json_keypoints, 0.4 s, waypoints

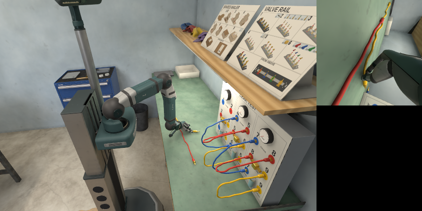R 552 288 14, 80 -14 -59, 18 98 0, 0, tips 17 32 126, 17 50 125, 6 45 63. Base. Camera 264 -769 909, 3 86 -52, 100 -7 -6
{"arm": {"points": [456.2, 304.7, 84.0, 550.1, 277.8, 13.6, 553.7, 297.6, 13.7], "thumb": [16.7, 32.2, 126.4], "index": [16.8, 49.6, 125.1], "middle": [6.2, 45.1, 62.8]}, "base": [0.0, 0.0, 0.000]}

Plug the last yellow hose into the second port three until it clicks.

{"arm": {"points": [493.8, 273.9, 110.8, 587.4, 235.2, 45.6, 590.5, 254.6, 41.7], "thumb": [18.9, 69.2, 110.7], "index": [22.9, 21.8, 110.0], "middle": [6.2, 45.2, 62.8]}, "base": [0.4, 0.0, 0.001]}
